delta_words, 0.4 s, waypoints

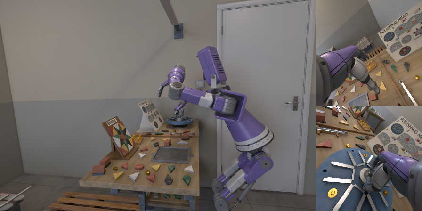R 188 391 1792, 1 100 0, -90 1 -44, 14, tips 17 27 106, 17 67 108, 6 43 74, -10 41 66. L 61 137 1446, 0 100 0, 98 0 -21, 96, tips 15 12 123, 21 -106 124, 4 -106 125, -13 -107 122. Base. Camera 480, -1 15 99, 100 5 0

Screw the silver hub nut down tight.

R left 1 up 1 near 2 ccw 48 open 1t500500500i500500500m500500500r500500500 L right 0 B500500500
